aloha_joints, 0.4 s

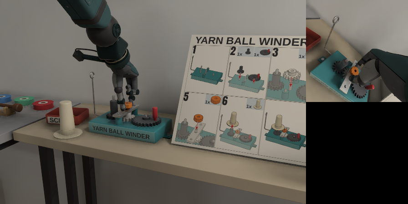R joints 13 31 102 11 0, 652 -126 821, 0 0 -100, 97 -23 0, 16, tips 15 26 125, 15 69 125, 7 45 70. Torso joints 479. Base. Camera -150 -388 1062, 94 22 -27, 22 -97 -2
[0.234, 0.532, 1.778, 0.184, -0.003, 0.17, 0.015, 0.026, 0.125, 0.015, 0.069, 0.125, 0.007, 0.045, 0.070, 0.479, 0.000, 0.000, 0.000]

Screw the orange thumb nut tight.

[0.235, 0.533, 1.777, 0.185, -0.003, 0.10, -0.003, 0.031, 0.125, 0.033, 0.064, 0.125, 0.007, 0.045, 0.069, 0.479, 0.000, 0.000, 0.000]
